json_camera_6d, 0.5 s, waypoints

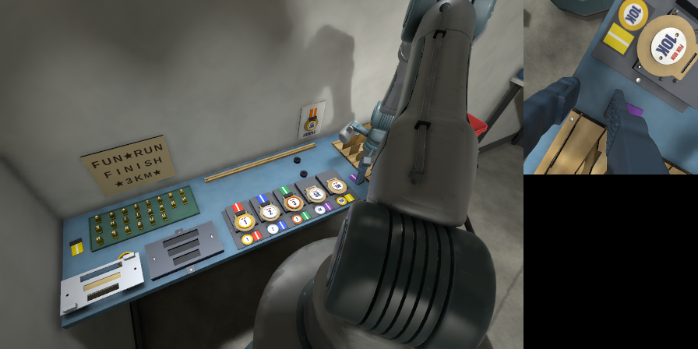R 337 22 951, -6 75 66, -65 -53 54, 38. Base. Camera 733, 0 -68 -73
{"arm": {"position": [0.337, 0.022, 0.951], "rotation": [-0.757, 0.398, -0.519, -0.651, -0.535, 0.539], "gripper": 0.038}, "base": [0.000, 0.000, 0.000]}

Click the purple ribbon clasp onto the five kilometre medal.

{"arm": {"position": [0.333, 0.023, 0.960], "rotation": [-0.757, 0.399, -0.518, -0.651, -0.534, 0.540], "gripper": 0.038}, "base": [0.000, 0.000, 0.000]}
